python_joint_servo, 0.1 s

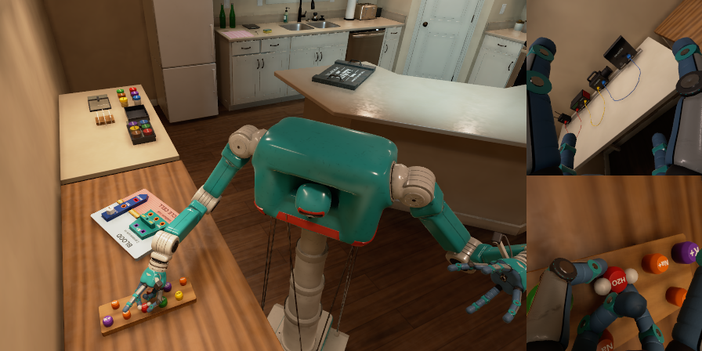R joints 6 28 -4 100 22 -63 102, 502 -390 899, 63 0 -78, -1 -100 0, 22, tips 0 -18 123, 94 0 110, 0 17 123, 17 0 79. L joints -14 37 61 123 -63 82 -129, 290 462 1253, 75 -65 -14, -66 -75 -3, 126, tips 0 73 123, 73 0 123, 0 -73 123, -73 0 123. Torso joints 584. Base. Camera 962 237 1904, -74 -35 -57, -45 89 3
right.servo_j([0.103, 0.495, -0.077, 1.738, 0.386, -1.104, 1.776])
right.gripper.move(0.022)
right.move_thumb(0.000, -0.018, 0.123)
right.move_index(0.094, 0.000, 0.110)
right.move_middle(0.000, 0.017, 0.123)
right.move_ring(0.017, 0.000, 0.079)
left.servo_j([-0.238, 0.649, 1.073, 2.149, -1.105, 1.439, -2.243])
left.gripper.move(0.126)
left.move_thumb(0.000, 0.073, 0.123)
left.move_index(0.073, 0.000, 0.123)
left.move_middle(0.000, -0.073, 0.123)
left.move_ring(-0.073, 0.000, 0.123)
torso.move(0.584)
base.move(0.000, 0.000, 0.000)

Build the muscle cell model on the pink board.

right.gripper.move(0.007)
right.move_thumb(0.000, -0.015, 0.122)
right.move_middle(0.000, 0.010, 0.121)
right.move_ring(0.017, 0.000, 0.080)
